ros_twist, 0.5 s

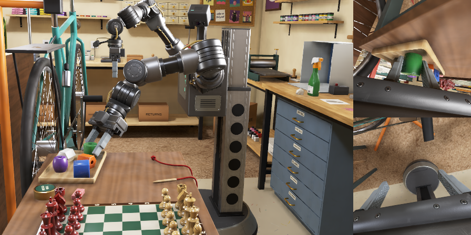R 455 41 177, 0 0 -100, 0 -100 0, 110. L 515 727 30, 50 50 -71, -71 71 0, 38. Camera 422 1855 393, -14 -96 -23, -99 13 3

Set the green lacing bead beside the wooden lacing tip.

right_twist: {linear: {x: 0.000, y: 0.000, z: 0.000}, angular: {x: 0.00, y: 0.00, z: 0.00}}
right_gripper: {position: 0.110}
left_twist: {linear: {x: -0.060, y: 0.043, z: 0.094}, angular: {x: 0.19, y: 0.42, z: -0.24}}
left_gripper: {position: 0.000}
